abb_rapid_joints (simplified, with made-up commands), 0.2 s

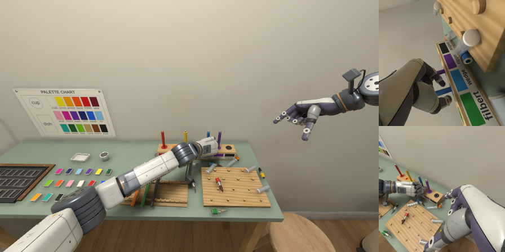R joints 90 65 -75 76 122 -73 7, 588 -330 260, -26 56 -79, 95 31 -9, 72, tips 15 -12 123, 15 106 124, 6 44 74, -10 40 66, -21 39 60. L joints 58 13 -68 75 26 -27 -39, 724 -80 68, 90 -2 -45, 0 100 -4, 12, tips 16 -28 125, 16 -65 126, 7 -45 64, -10 -42 58, -22 -41 52. Torso joints 627. Base. Camera 139 1 559, 84 1 -55, 1 -100 0
T_ROB_R: MoveAbsJ [90.4,64.6,-75.1,76.2,121.6,-73.0,7.0], v10, fine, tool0;
T_ROB_R: g_MoveTo 72.0;
T_ROB_R: Set_thumb [15.1,-12.3,123.0];
T_ROB_R: Set_index [15.4,105.5,123.8];
T_ROB_R: Set_middle [6.1,43.8,74.1];
T_ROB_R: Set_ring [-9.7,39.9,66.2];
T_ROB_R: Set_little [-21.4,39.1,59.9];
T_ROB_L: MoveAbsJ [57.9,12.6,-68.2,74.6,25.8,-26.6,-39.0], v10, fine, tool0;
T_ROB_L: g_MoveTo 12.3;
T_ROB_L: Set_thumb [16.0,-27.6,124.6];
T_ROB_L: Set_index [15.9,-65.1,125.9];
T_ROB_L: Set_middle [6.5,-44.6,64.4];
T_ROB_L: Set_ring [-10.3,-42.0,57.7];
T_ROB_L: Set_little [-21.8,-41.0,51.9];
Set_torso [626.9];
Set_base [0.0,0.0,0.0];

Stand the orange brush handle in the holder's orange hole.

T_ROB_R: g_MoveTo 71.9;
T_ROB_R: Set_thumb [14.9,-12.0,123.1];
T_ROB_R: Set_index [15.4,105.7,124.1];
T_ROB_R: Set_middle [6.0,43.4,74.7];
T_ROB_R: Set_ring [-9.8,39.9,66.1];
T_ROB_R: Set_little [-21.3,39.1,59.9];
T_ROB_L: MoveAbsJ [57.9,12.8,-68.2,74.8,25.8,-26.7,-38.9], v10, fine, tool0;
T_ROB_L: g_MoveTo 12.5;
T_ROB_L: Set_thumb [15.2,-27.1,124.6];
T_ROB_L: Set_index [15.3,-66.6,125.4];
T_ROB_L: Set_middle [6.5,-43.8,69.4];
T_ROB_L: Set_ring [-10.3,-40.1,63.8];
T_ROB_L: Set_little [-21.2,-40.0,55.8];
Set_base [-0.2,0.0,0.0];
